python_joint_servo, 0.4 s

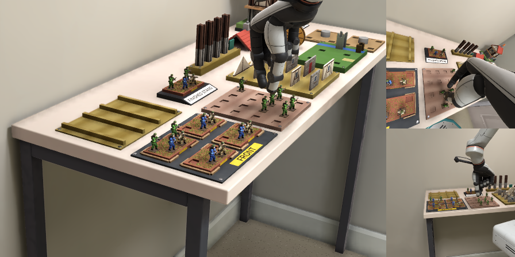R joints -14 6 129 -64 51 93, 530 5 70, -3 3 -100, 56 -83 -4, 4, tips 21 48 176, 23 84 178, 9 62 105, -14 57 94, -30 56 84. Torso joints 464. Camera 427 1264 501, 18 -90 -40, -98 -22 5
arm.servo_j([-0.241, 0.109, 2.248, -1.112, 0.893, 1.625])
arm.gripper.move(0.004)
arm.move_thumb(0.021, 0.048, 0.176)
arm.move_index(0.023, 0.084, 0.178)
arm.move_middle(0.009, 0.062, 0.105)
arm.move_ring(-0.014, 0.057, 0.094)
arm.move_little(-0.030, 0.056, 0.084)
torso.move(0.464)

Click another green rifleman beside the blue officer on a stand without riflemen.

arm.servo_j([-0.243, 0.123, 2.245, -1.121, 0.892, 1.638])
arm.move_index(0.022, 0.084, 0.178)
arm.move_middle(0.009, 0.062, 0.104)
arm.move_ring(-0.014, 0.057, 0.093)
